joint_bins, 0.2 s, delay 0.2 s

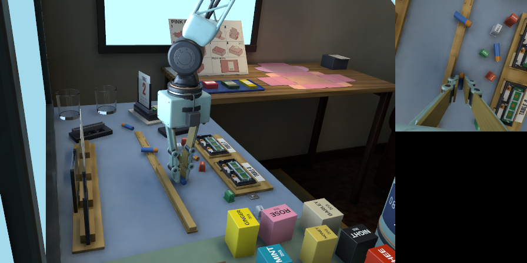R joints 8 43 111 0 26 56, 746 -96 889, 0 0 -100, -89 -45 0, 15. Torso joints 163. Base. Camera 771 753 1402, -7 -91 -41, -100 5 7

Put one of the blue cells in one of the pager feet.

128 125 128 128 131 128 17 128 128 128 128
